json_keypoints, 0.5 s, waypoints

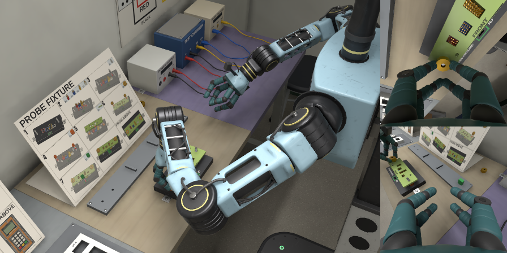R 455 -82 113, 53 63 -57, 77 -64 0, 25, tips 19 -20 131, 19 20 131, -19 21 131, -19 -21 131. L 415 253 63, -7 12 -99, -88 -48 0, 18, tips 19 16 130, 19 -18 130, -19 -6 126, -19 4 126. Base. Camera -64 999 1080, 36 -65 -67, -87 -49 0
{"right": {"points": [391.7, -157.5, 182.0, 437.8, -67.7, 113.4, 472.0, -96.4, 113.4], "thumb": [18.6, -20.4, 130.8], "index": [18.6, 20.4, 130.8], "middle": [-18.6, 21.0, 131.2], "ring": [-18.6, -20.7, 131.1]}, "left": {"points": [423.2, 237.8, 182.2, 398.6, 243.5, 63.3, 431.9, 261.6, 63.4], "thumb": [19.1, 16.2, 129.8], "index": [18.6, -17.9, 130.4], "middle": [-18.6, -6.1, 126.3], "ring": [-18.6, 3.6, 126.3]}, "base": [0.0, 0.0, 0.000]}

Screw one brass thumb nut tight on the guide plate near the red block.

{"right": {"points": [392.0, -158.4, 181.7, 438.1, -68.5, 113.2, 472.2, -97.0, 113.1], "ring": [-18.6, -20.7, 131.2]}, "left": {"points": [424.4, 237.2, 182.4, 427.9, 257.4, 63.6, 444.4, 241.0, 63.6], "thumb": [18.0, -8.7, 117.8], "index": [18.6, 20.2, 107.4], "middle": [-18.6, 18.8, 110.4], "ring": [-18.6, -20.4, 109.4]}, "base": [-0.1, -0.4, -0.001]}
